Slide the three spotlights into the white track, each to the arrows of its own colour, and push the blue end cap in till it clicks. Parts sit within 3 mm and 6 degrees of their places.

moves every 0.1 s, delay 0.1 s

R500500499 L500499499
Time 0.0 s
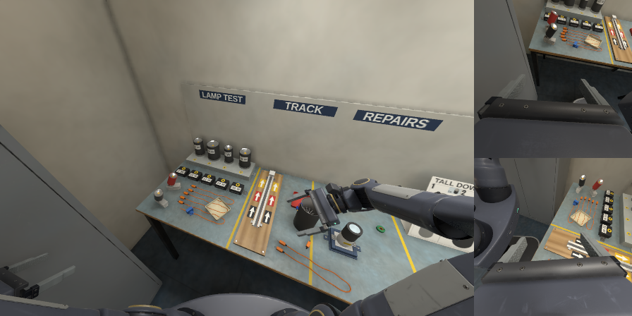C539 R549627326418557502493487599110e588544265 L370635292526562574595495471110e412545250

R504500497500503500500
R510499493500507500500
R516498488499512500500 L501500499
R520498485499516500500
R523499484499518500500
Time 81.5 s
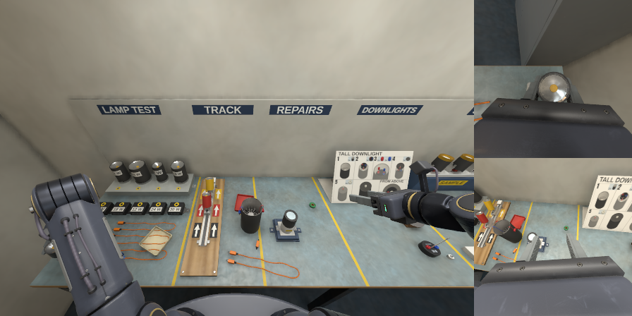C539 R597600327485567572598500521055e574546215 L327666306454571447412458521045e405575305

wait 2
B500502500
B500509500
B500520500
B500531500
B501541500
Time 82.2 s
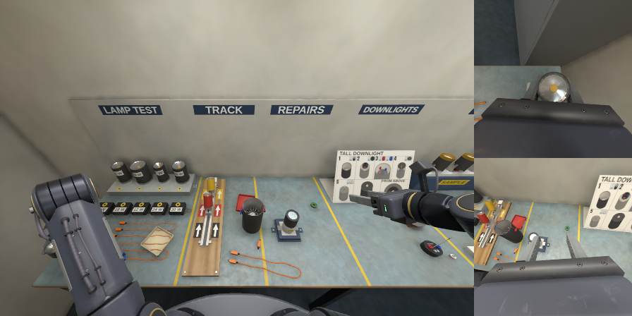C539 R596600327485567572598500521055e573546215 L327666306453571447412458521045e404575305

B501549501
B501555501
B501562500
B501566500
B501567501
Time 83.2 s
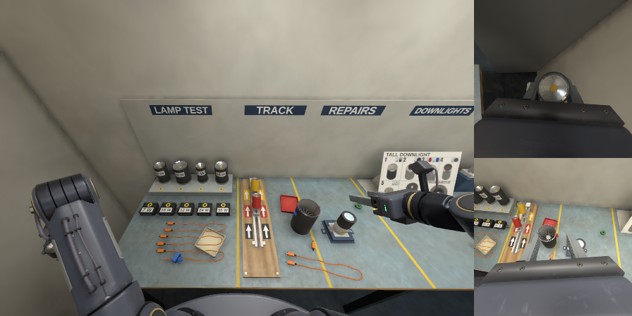C539 R597600327485567572598500521055e575546215 L327666307454571447412458521045e405575305

B501547501
B501537500
B500529500
B500518500
B500509500
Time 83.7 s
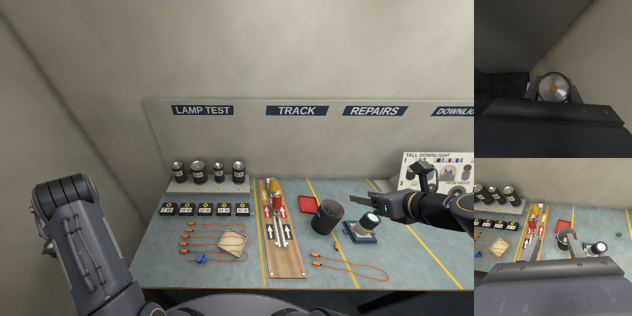C539 R597600327485567572598500521055e575546215 L328667306454571447412458521045e406575305

hold
hold
hold
hold
hold
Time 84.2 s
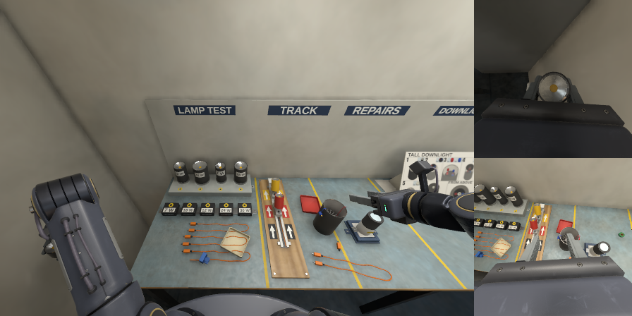C539 R597600328485567572598500521055e574546215 L327666307454571447412458521045e405575305

hold
hold
L513492499500497500500
L526485498500494500500
L541483498500491500500
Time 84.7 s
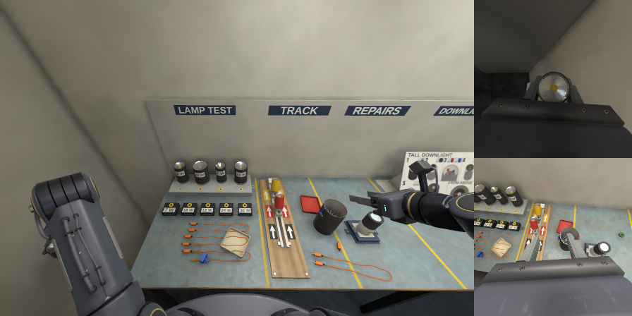C539 R597600327485567572598500521055e575546215 L331665307455571446411458518045e406574305

L551487498500488500500
L556490498500487500500
L557491498500487500500
L557492497500487500500
L558493497500487500500
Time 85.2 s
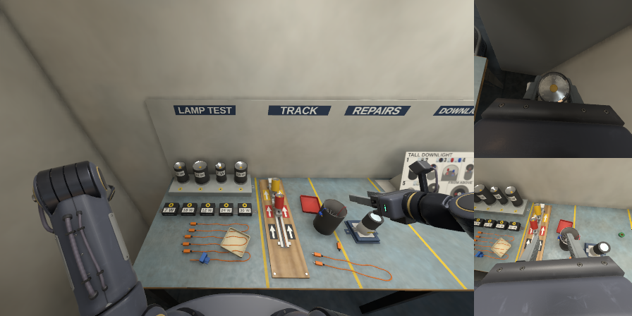C539 R597600327485567572598500521055e574546215 L358659306467571438410457499045e417564303

L558495498499488499500
L558495498499487499500
L558496498500487500500
L557497498500487500500
L559497499500487499500
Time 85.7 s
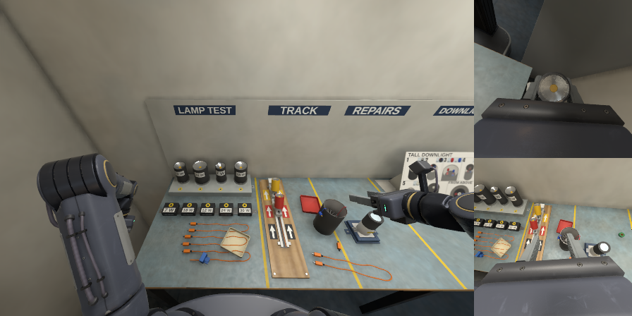C539 R597600327485567572598500521055e574546215 L388657305482571432412457479045e426557302

L557497499500488499500
L558497499500488500500
L558498499500487500500
L557499499500487499500
L558499499500487499500
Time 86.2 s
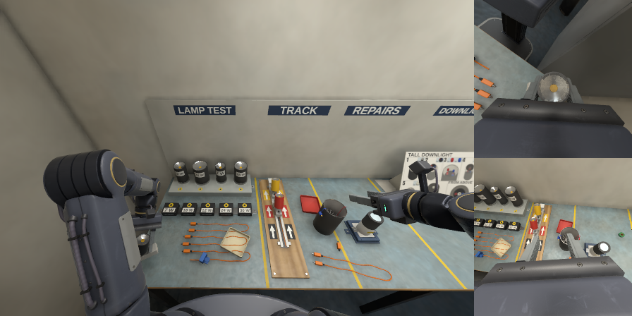C539 R597600327485567572598500521055e574546215 L419656306498571429419457460045e434554300

L557499499500488500500
L557500499500488500500
L558500500500487499500
L557500500500487499500
L556501500500488500500
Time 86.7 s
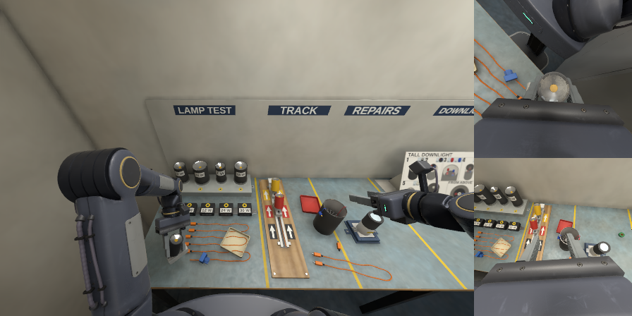C539 R597600327485567572598500521055e574546215 L450655306514570430430457443045e442552300

L556502500501488500500
L557502501501487499500
L556501501500487499500
L556502501500488500500
L556503501501488500500
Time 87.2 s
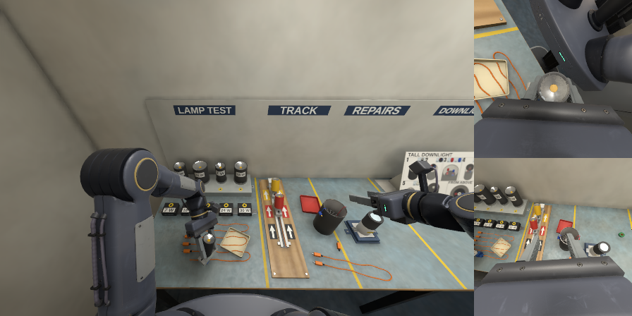C539 R597600327485567572598500521055e574546215 L480657306529570435445457429045e450551300

L556503501501487499500
L557504501500487499500
L556505502500487499500e524505502
L557505502501487500500
L556505502501488500500
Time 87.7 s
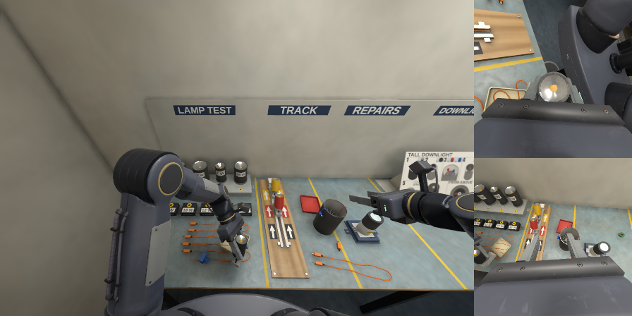C539 R597600327485567572598500521055e574546215 L510659307543570443462457418045e461553302

L556506502501488499500
L555507502501487499500
L556508503501487499500
L555510503501487500500
L553512504500487500500
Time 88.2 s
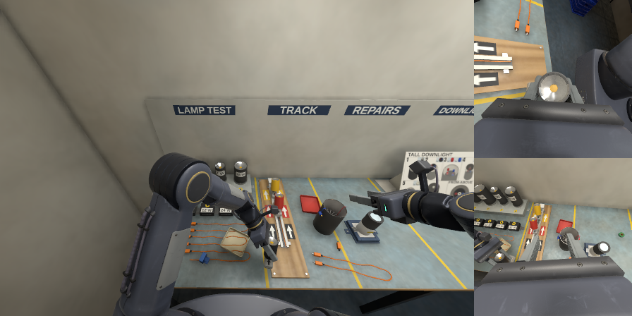C539 R597600327485567572598500521055e574546215 L540663308554571455481457411045e474557302

L543513504501489499500
L534514504501491499500
L521512504501494499500
L511509503
L503504502500498500500
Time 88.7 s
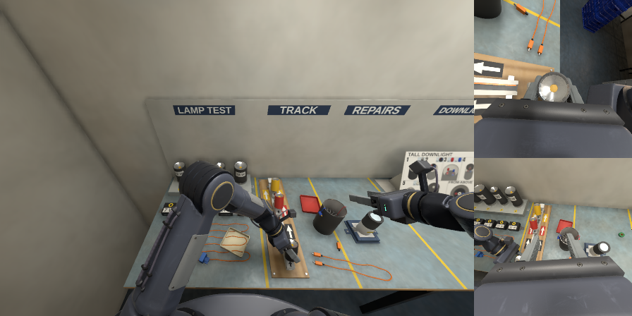C539 R596600327485567572598500521055e574546215 L559670310561570464495458410045e486564304

L500501501500499500500
hold
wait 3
L498499499
hold
hold
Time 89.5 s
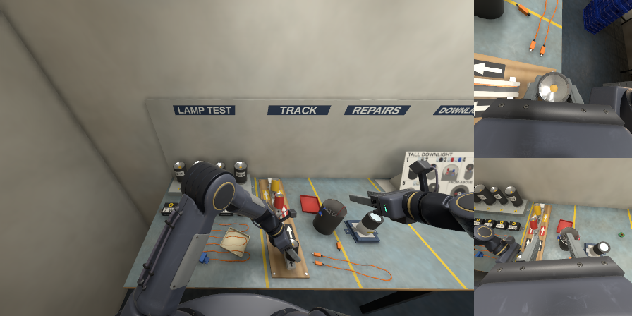C539 R596600327485567572598500521055e574546215 L559671311561570464496458409045e486566305

hold
L500504501
L500508502
L500508504
L500505505
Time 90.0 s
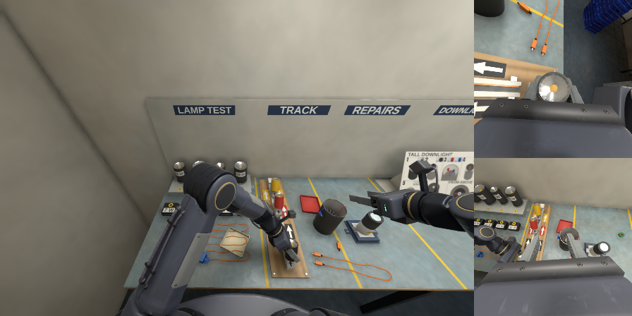C539 R596600327485567572598500521055e574546215 L559673312561570464496458410045e487567306

L499502509
L498500512
L499499514
L499499514
L499499518
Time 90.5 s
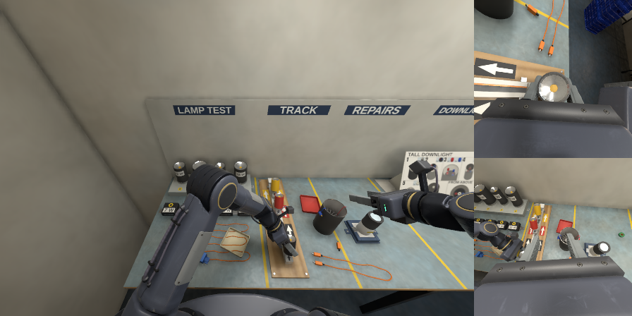C539 R596600327485567572598500521055e574546215 L560674318561570464496458409045e487570308

L499500524
L500499533
L499499539e506517509
L500499538
L500499531
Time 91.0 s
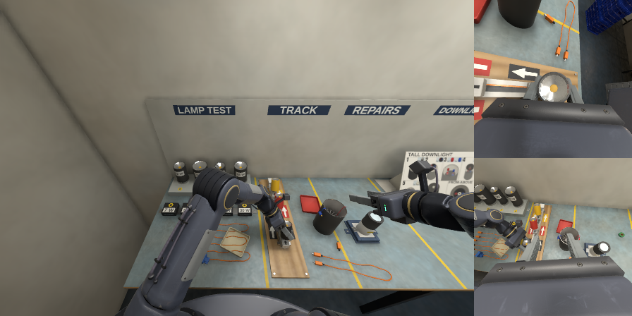C539 R596600327485567572598500521055e574546215 L559674334561570464496457410045e489576312

L499499520
L499499511
L499499505
hold
hold
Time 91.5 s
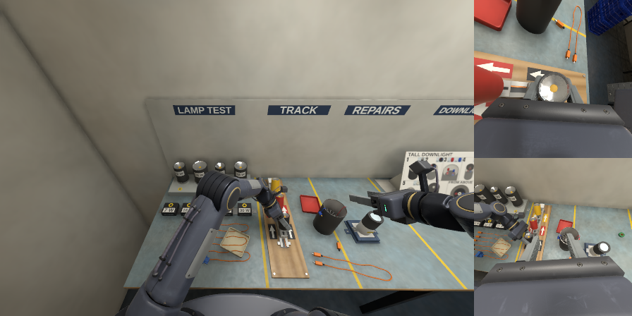C539 R596600327485567572598500521055e574546215 L559674343561570464496458409045e489581315

hold
L500499499500500500523
hold
L499499499
hold
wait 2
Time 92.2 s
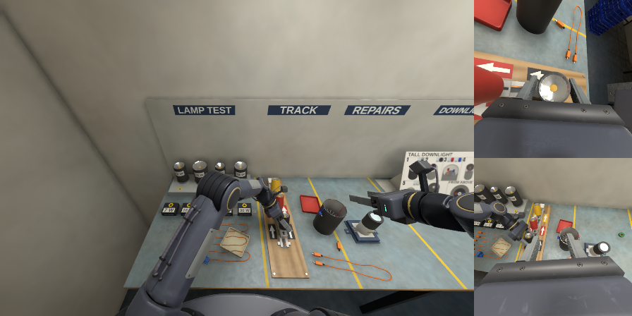C539 R596600327485567572598500521055e574546215 L559674343561571465496458409068e489581315

L496494501
L489484505
L481473510
L475464514
L468463512501502501504
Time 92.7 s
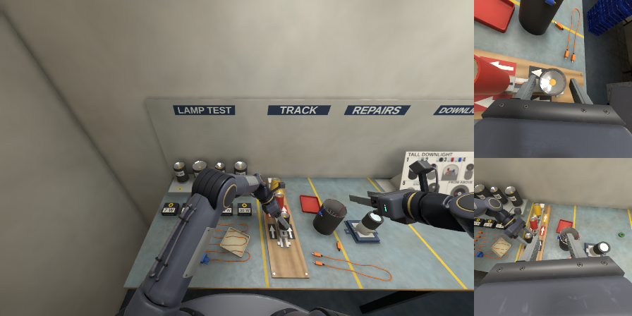C539 R596600327485567572598500521055e574546215 L555668345561570465496458409068e486578314

L460468506503504504500
L454481497506506506500
L451494488507507507500
L449503482507507507500
L449507480507507507500
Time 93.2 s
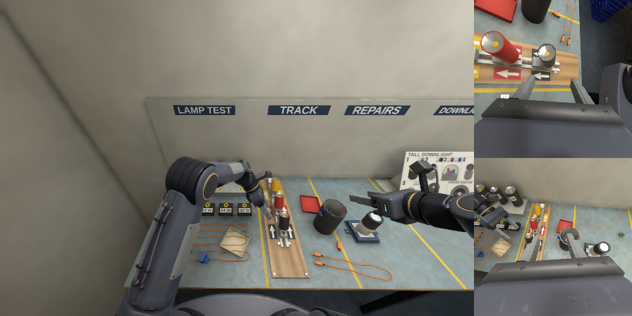C539 R596600327485567572598500521055e574546215 L534656346553577466492464407072e476564309

L450509480507508507500e488480484
L450510479507508507500
L450511478508507507500
L449512478508507507500
L450512478508508507500
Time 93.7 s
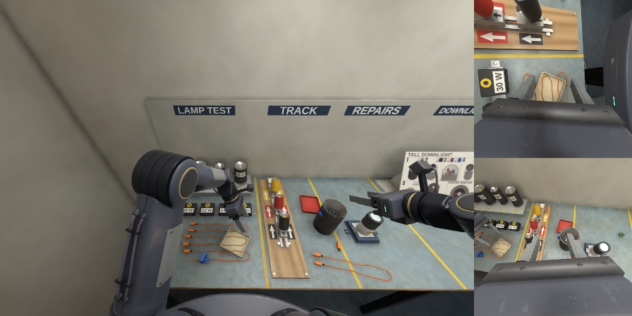C539 R597601327485567572598500521055e574546215 L507661336539588471484476404072e468554301

L451512479508508506500
L452513479509507506500
L451514479509507506500
L453515479508507505500
L454517479508507505500
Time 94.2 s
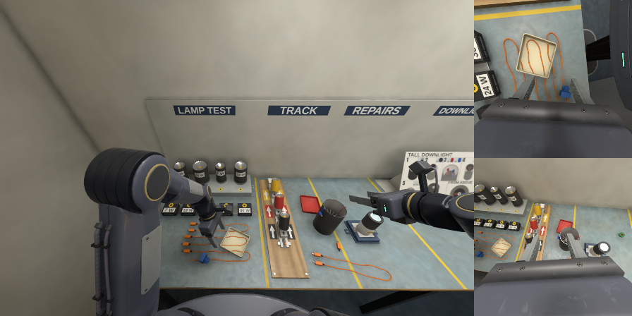C539 R597600328485567572598500521055e574546215 L481668324525595481473489404072e458547293

L459519481508506505500
L468520485507506504500
L480518490506504503500
L491514494504502502500
L497508497
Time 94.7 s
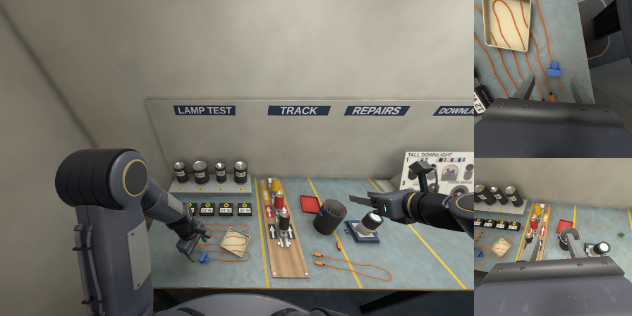C539 R597600328485567572598500521055e574546215 L463678316517598492463499407072e450547294

L499503499500501500500
hold
L500500499
hold
L500503499
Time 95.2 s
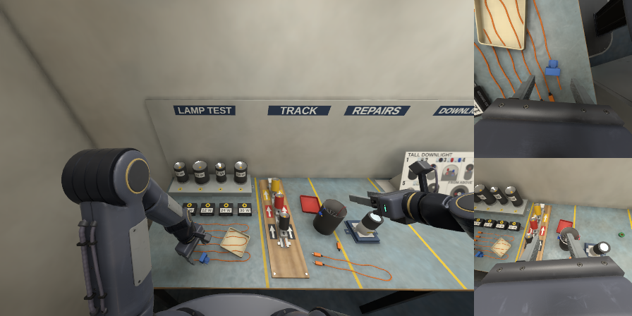C539 R597600328485567572598500521055e574546215 L462681315516598493462500408072e449548296

L502508499
L503515499500501500483
L504520499
L504520498
L503517498
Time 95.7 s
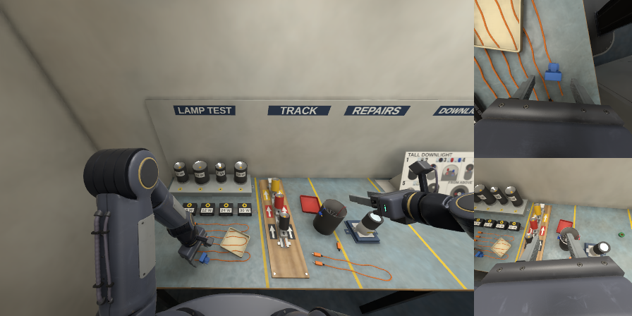C539 R597600327485567572598500521055e574546215 L464688315516598493461500408069e449553302

L502512498
L501507499
L500504499
hold
hold
